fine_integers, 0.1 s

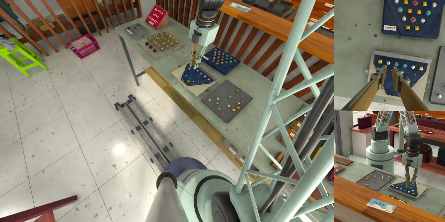R 659 410 930, 0 0 -100, -31 -95 0, 22. Camera 33 243 1457, 38 24 -89, 52 -85 0
65865,41010,93040,31001,-4981,66,2200

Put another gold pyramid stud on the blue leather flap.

65750,36234,93711,31076,-4446,60,2200
